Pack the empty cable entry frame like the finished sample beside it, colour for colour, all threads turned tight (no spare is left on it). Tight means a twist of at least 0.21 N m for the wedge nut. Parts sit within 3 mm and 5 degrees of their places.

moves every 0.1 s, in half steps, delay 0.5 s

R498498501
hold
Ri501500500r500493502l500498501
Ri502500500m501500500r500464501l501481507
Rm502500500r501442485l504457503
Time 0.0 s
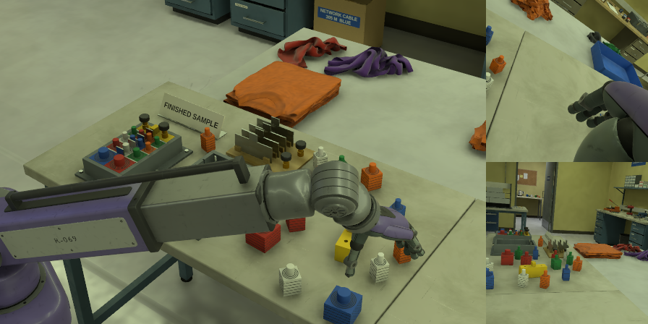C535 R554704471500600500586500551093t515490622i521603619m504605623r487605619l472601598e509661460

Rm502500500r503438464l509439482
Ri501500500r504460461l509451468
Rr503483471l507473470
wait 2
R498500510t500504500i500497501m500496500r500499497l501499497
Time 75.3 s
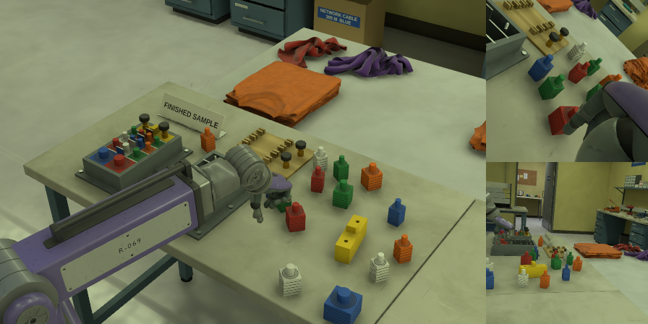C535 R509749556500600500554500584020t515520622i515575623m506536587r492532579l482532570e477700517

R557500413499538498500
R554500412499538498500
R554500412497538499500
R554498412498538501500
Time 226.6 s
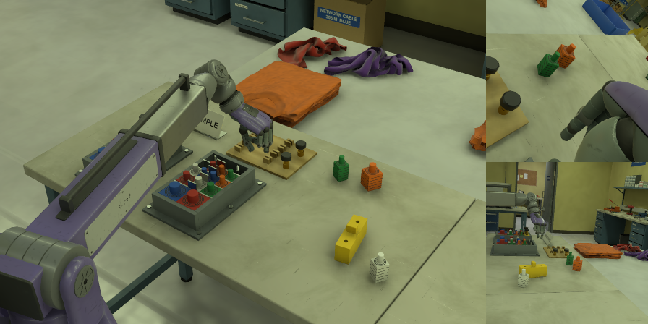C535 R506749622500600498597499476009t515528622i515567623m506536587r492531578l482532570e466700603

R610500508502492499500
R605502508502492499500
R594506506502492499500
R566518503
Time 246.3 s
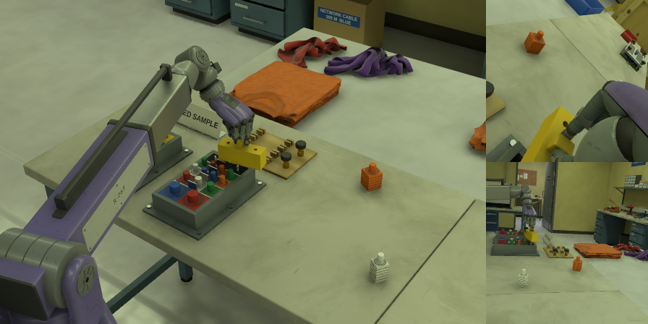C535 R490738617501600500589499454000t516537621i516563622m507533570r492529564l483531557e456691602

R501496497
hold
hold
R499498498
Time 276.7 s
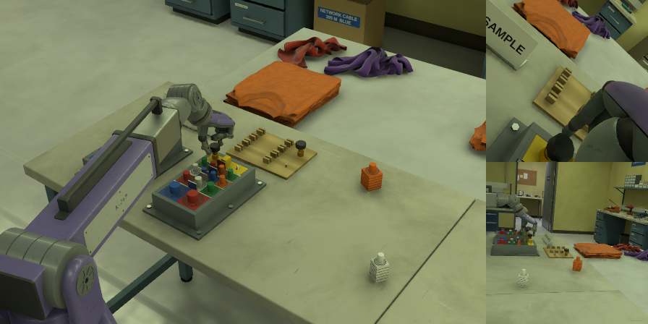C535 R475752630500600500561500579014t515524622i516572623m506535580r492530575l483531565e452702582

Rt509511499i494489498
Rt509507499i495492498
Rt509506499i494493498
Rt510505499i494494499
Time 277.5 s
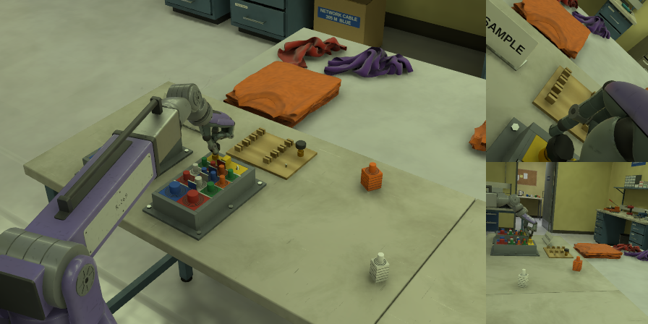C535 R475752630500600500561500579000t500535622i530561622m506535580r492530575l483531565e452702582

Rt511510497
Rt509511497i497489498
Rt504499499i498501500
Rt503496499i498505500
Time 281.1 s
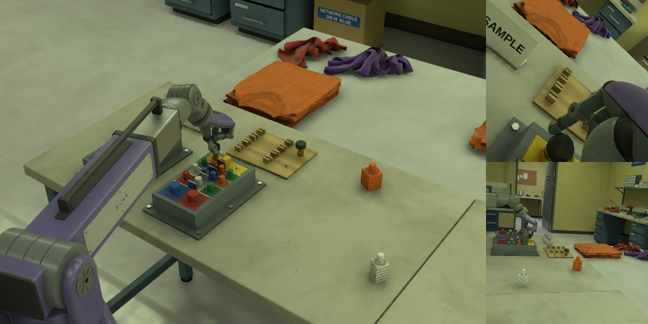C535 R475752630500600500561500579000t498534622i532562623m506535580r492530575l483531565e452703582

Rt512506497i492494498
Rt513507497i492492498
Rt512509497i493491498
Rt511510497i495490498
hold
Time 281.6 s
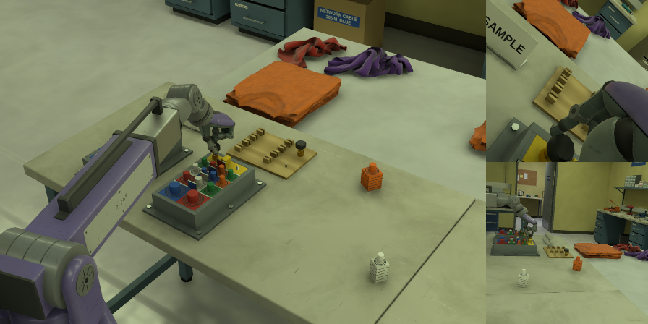C535 R475752630500600500561500579000t501533622i528562623m506535580r492530575l483531565e452703582

Rt504498499i498502500
Rt502496499i499505500
Rt500496499i500505500
Rt493498500i506502501
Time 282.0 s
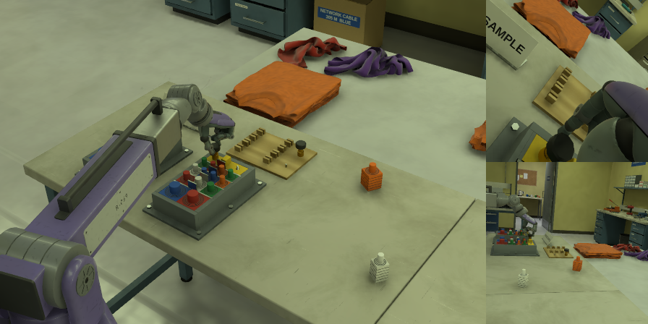C535 R475752630500600500561500579008t510529622i518568623m506535580r492530575l483531565e452703582

Rt486502500i513498500
Rt483507500i517493499
Rt487509500i512492499
Rt495510500i504491499
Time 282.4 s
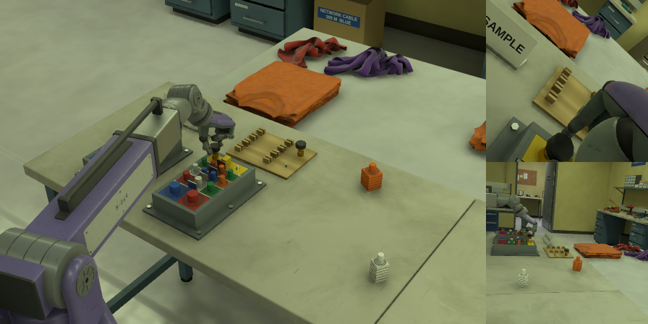C535 R475752630500600500561500579011t516526622i515569623m506535580r492530575l483531565e452703582

Rt504511500i497490499
Rt509511499i494489498
Rt509507499i494492498
Rt509506499
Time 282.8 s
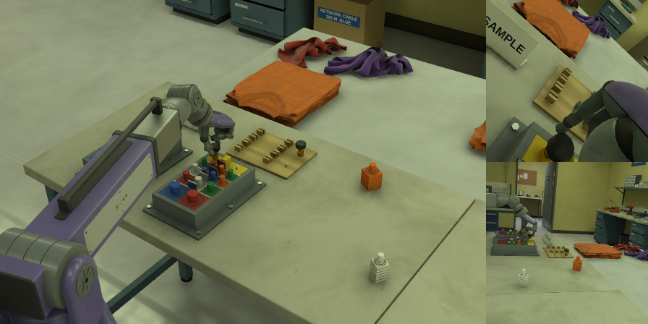C535 R475752630500600500561500579011t503526622i527569623m506535580r492530575l483531565e452703582

Rt510505499i494494499
Rt511505498i493494498
Rt512506498i492494498
Rt513507497i492493498
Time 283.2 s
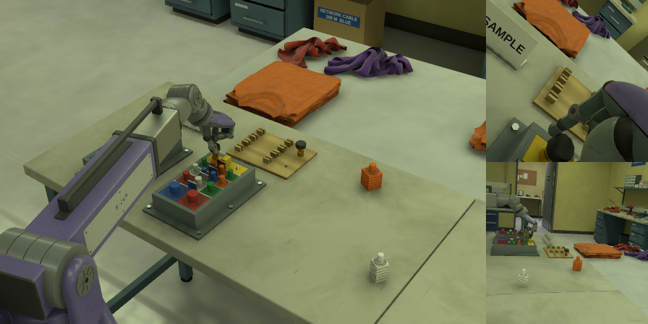C535 R475752630500600500561500579000t499535622i531561622m506535580r492530575l483531565e452703582

Rt512508497i493491498
Rt511509497i494490498
Rt509510497
Rt504499500i497501500
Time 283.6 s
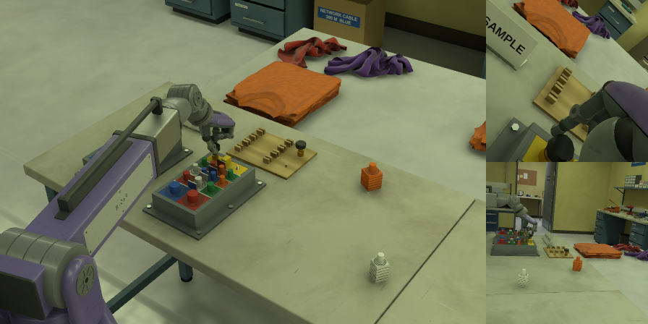C535 R475752630500600500561500579002t502533622i527564623m506535580r492530575l483531565e452703582

Rt503497499i499504500
Rt502496499i499505500
Rt497497499i503503500
R499498498t488500500i510500501
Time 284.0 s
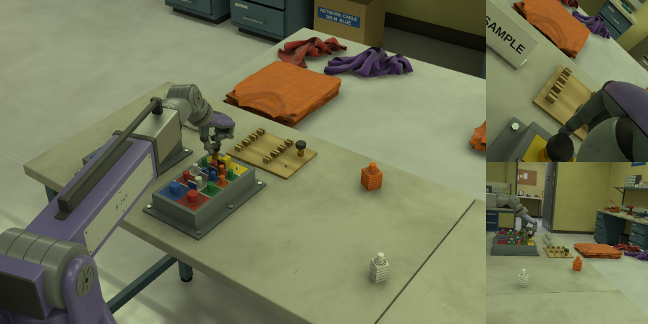C535 R475752630500600500561500579008t512528623i518568623m506535580r492530575l483531565e452703582

Rt483505500i516495500
Rt483509500i515492499
Rt492510500i508491499
Rt501511500i499490499
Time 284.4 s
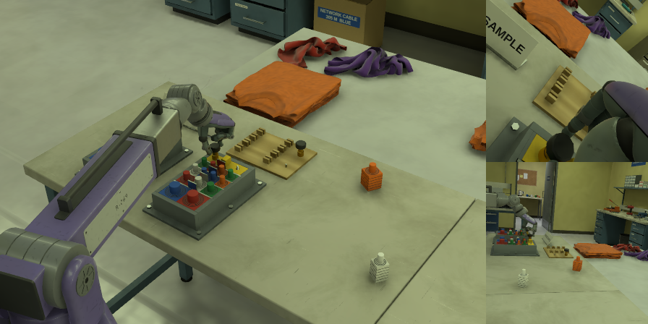C535 R475752630500600500561500579012t516525622i515570623m506535580r492530575l483531565e452703582

Rt508511499i494489498
Rt510508499
Rt509506499i495493498
Rt509506499i494493499
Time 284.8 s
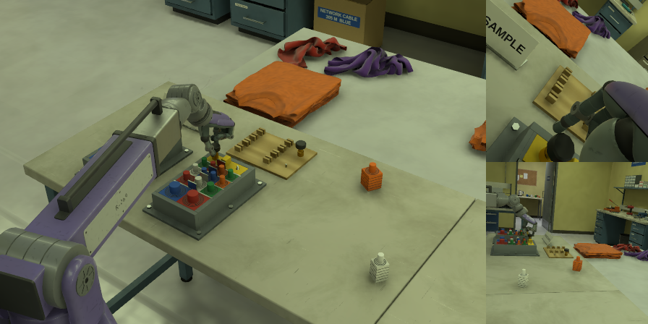C535 R475752630500600500561500579008t500528622i530567623m506535580r492530575l483531565e452703582

Rt510505498i493493498
Rt511506498i492493498
Rt512506497i492493498
Rt512508497i492492498
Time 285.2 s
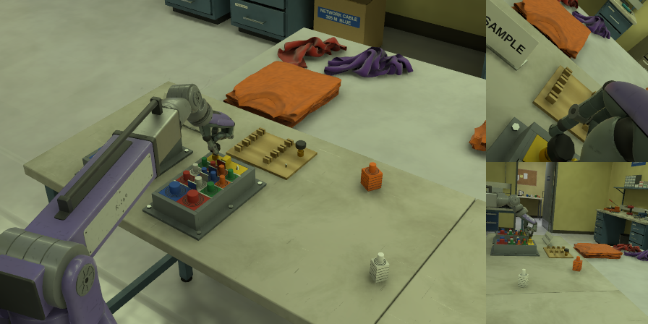C535 R475752630500600500561500579000t500535622i530561622m506535580r492530575l483531565e452703582

Rt512509497i494491498
Rt510510497i496490498
Rt506500500i497500500
Rt503498499i498502500
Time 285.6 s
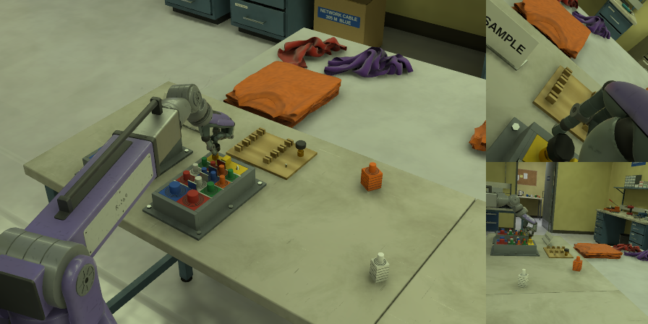C535 R475752630500600500561500579003t504532622i526565623m506535580r492530575l483531565e452703582

Rt502496499i498504500
Rt499497499i500504500
Rt492499500i508502501
Rt485503500i515497500
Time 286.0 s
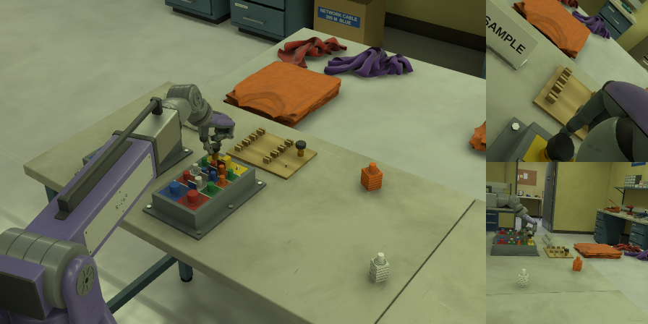C535 R475753630500600500561500579008t513528623i517568623m506535580r492530575l483531565e452703582

Rt483508500i517492499
Rt488509500i511491499
Rt497510500i502491499
Rt505511499i495490498
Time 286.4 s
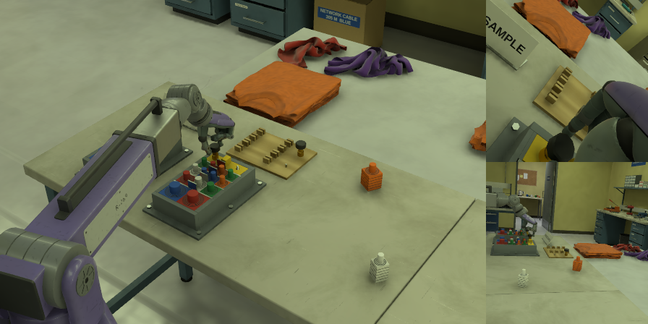C535 R475752630500600500561500579013t516525622i515571623m506535580r492530575l483531565e452703582

Rt509511499i493489498
Rt509507499i494492498
Rt509506499i495493498
Rt510505499i494494499
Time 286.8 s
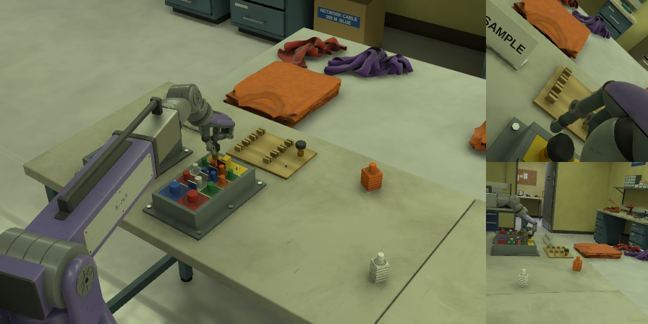C535 R475752630500600500561500579005t498530622i532565623m506535580r492530575l483531565e452703582

Rt511505498i493494498
Rt512506498i492494498
Rt513507497i492493498
Rt513508497i493491498
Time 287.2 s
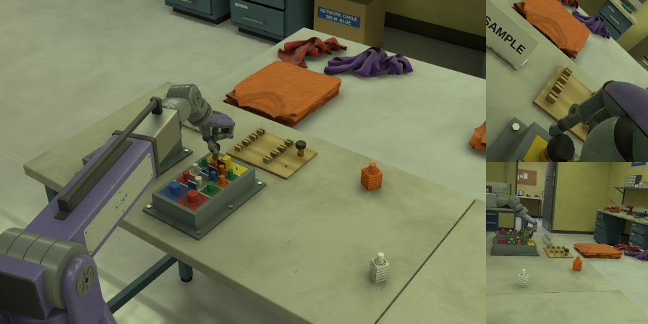C535 R475752630500600500561500579000t500535622i530561622m506535580r492530575l483531565e452703582

Ri494490498
Rt509511497i497489498
Rt504499499i498501500
Rt502496499i499505500
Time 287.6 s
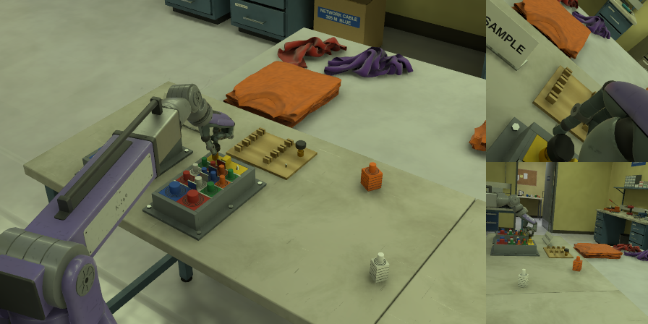C535 R475752630500600500561500579004t505531622i525565623m506535580r492530575l483531565e452703582

Rt501496499
Rt495497500i504503501
Rt487501500i512499501
Rt483506500i517494500
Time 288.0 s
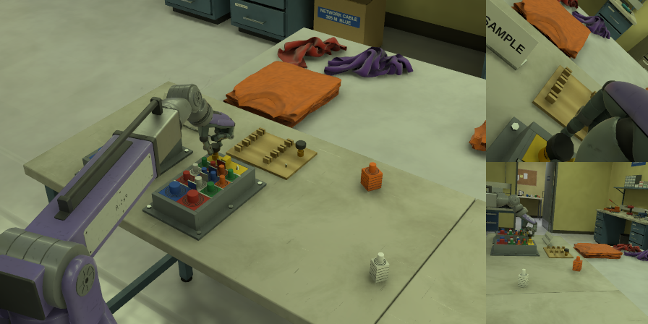C535 R475753630500600500561500579008t514528623i515567623m506535580r492530575l483531565e452703582

Rt485509500i515492499
Rt494510500i506491499
Rt503511499i498490498
Rt508512499i493489498
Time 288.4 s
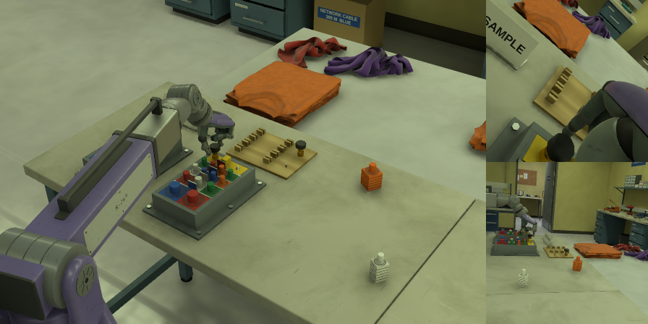C535 R475752630500600500561500579014t515524622i515572623m506535580r492530575l483531565e452703582

Rt509507499
Rt509506499
Rt509506499i494493499
Rt511505498i493494498
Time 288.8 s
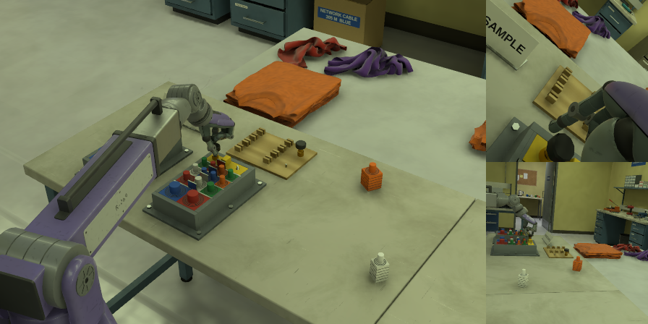C535 R475752630500600500561500579003t497531622i533564623m506535580r492530575l483531565e452703582

Rt512506498i492494498
Rt513507497i492493498
Rt513508497i492492498
Rt512509497i493491498
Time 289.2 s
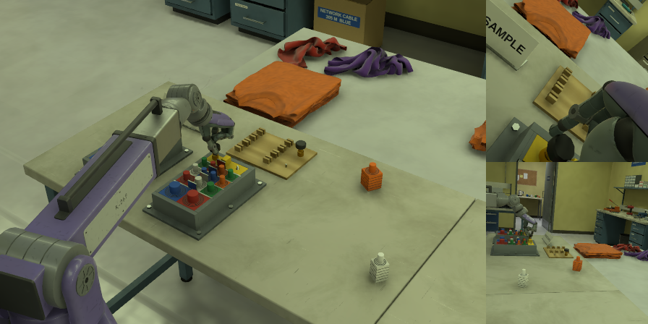C535 R475752630500600500561500579000t500534622i530561623m506535580r492530575l483531565e452703582

Rt510510497
Rt505500500i498501500
Rt503497499i499504500
Rt501496499i499505500
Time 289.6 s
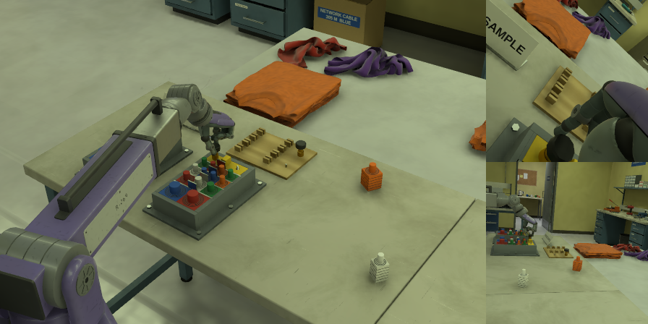C535 R475752630500600500561500579005t506530622i523566623m506535580r492530575l483531565e452703582

Rt498497499i502503500
Rt490499500i509500501
Rt484504500i515496500
Rt483508500i516492499
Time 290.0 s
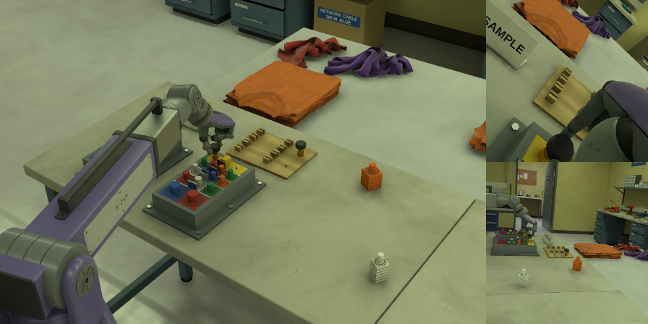C535 R475753630500600500561500579009t515527623i515568623m506535580r492530575l483531565e452703582

Rt489510500i509492499
Rt499510500i501491499
Rt507511499i495489498
Rt509511499i493489498
